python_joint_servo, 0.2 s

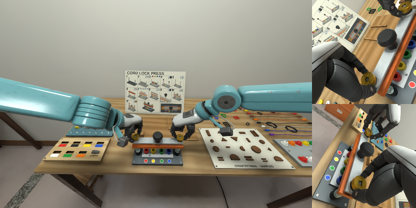R joints 126 45 -117 115 110 -38 -16, 470 -99 140, 0 0 -100, 26 97 0, 12, tips 13 27 124, 15 63 125, 7 44 67. L joints 131 37 -120 128 63 -51 74, 471 84 140, 0 0 -100, -87 49 0, 12, tips 14 -27 124, 16 -64 125, 7 -44 68. Torso joints 209. Base. Head 0 35. Camera 199 0 498, 81 0 -58, 0 -100 0
right.servo_j([2.199, 0.781, -2.044, 2.008, 1.928, -0.664, -0.272])
right.gripper.move(0.012)
right.move_thumb(0.013, 0.027, 0.124)
right.move_index(0.015, 0.063, 0.125)
right.move_middle(0.007, 0.044, 0.067)
left.servo_j([2.293, 0.648, -2.090, 2.242, 1.101, -0.884, 1.295])
left.gripper.move(0.012)
left.move_thumb(0.014, -0.027, 0.124)
left.move_index(0.016, -0.064, 0.125)
left.move_middle(0.007, -0.044, 0.068)
torso.move(0.209)
base.move(0.000, 0.000, 0.000)
head.move(-0.001, 0.619)

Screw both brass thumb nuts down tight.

right.servo_j([2.343, 0.754, -2.190, 2.128, 1.602, -0.557, 0.331])
right.gripper.move(0.000)
right.move_thumb(0.017, 0.050, 0.116)
right.move_index(0.019, 0.044, 0.118)
right.move_middle(0.007, 0.044, 0.066)
left.servo_j([2.332, 0.683, -2.152, 2.176, 1.312, -0.657, 0.836])
left.gripper.move(0.000)
left.move_thumb(0.018, -0.044, 0.119)
left.move_index(0.017, -0.049, 0.120)
left.move_middle(0.007, -0.044, 0.065)
torso.move(0.207)
head.move(-0.002, 0.622)
